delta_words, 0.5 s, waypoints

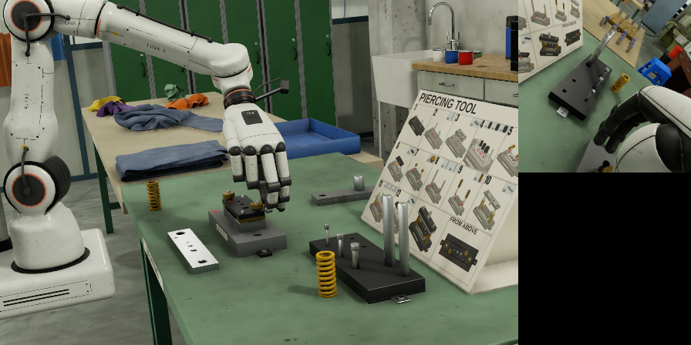R -11 378 1289, 0 100 0, 30 0 -95, 37, tips 23 37 177, 33 96 178, 9 95 177, -14 57 94, -30 56 84. Base. Camera 469, -2 24 97, 100 9 0

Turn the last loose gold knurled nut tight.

R right 3 away 13 tipaway 0 close 1t499501500i499499499m500500500l500500501 B500500500
